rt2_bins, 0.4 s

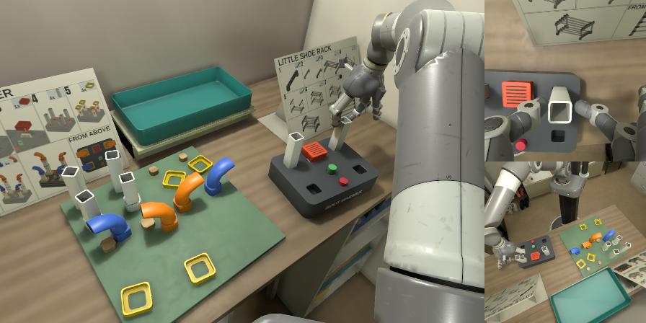R 802 -37 172, 11 9 -99, 62 -78 0, 36, tips 0 -35 176, 30 108 170, 0 24 177, -30 108 170. Camera -29 191 706, 73 6 -69, 16 -98 8

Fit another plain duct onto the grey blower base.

0 115 155 165 128 129 126 182 128 128 129 128 139 120 128 133 129 128 139 120
